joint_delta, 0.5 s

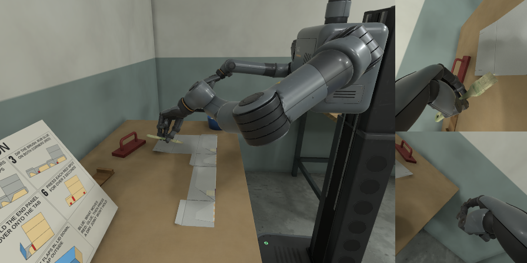R joints -20 63 19 110 70 -49 -5, 502 -513 132, 18 2 -98, 97 14 18, 0, tips 35 77 94, 30 110 121, 6 40 65, -13 37 59. L joints 51 48 -72 112 16 -66 41, 593 58 100, 32 32 -89, -78 63 -6, 7, tips 17 -34 123, 24 -58 125, 6 -58 124, -14 -43 56. Torso joints 656. Base. Camera 358 841 440, 13 -92 -37, -99 -14 -1

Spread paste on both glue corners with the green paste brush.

R501501500500500499501500t501500501i500500500m500500500r500500500 L516500585304665598507493t503482493i499512496m500508496r500500500 T499
